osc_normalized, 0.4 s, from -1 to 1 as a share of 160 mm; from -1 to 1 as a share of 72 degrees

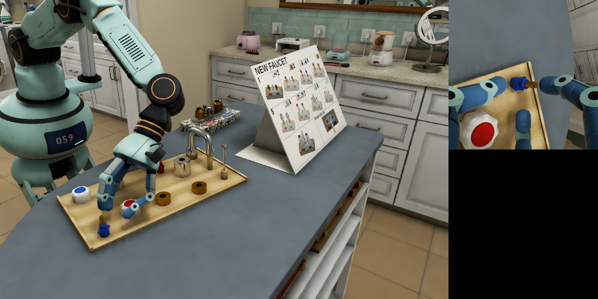R 642 -209 901, 9 -71 -70, -79 -48 38, 40, tips 0 -28 147, 24 14 146, -24 14 146. Camera 1140 -494 1292, -55 70 -45, 79 62 0

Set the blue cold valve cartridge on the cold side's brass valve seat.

[0.004, -0.067, -0.042, 0.004, -0.002, -0.016, 0.43, 0.000, 0.000, 0.000, 0.000, 0.000, 0.000, 0.000, 0.000, 0.000]
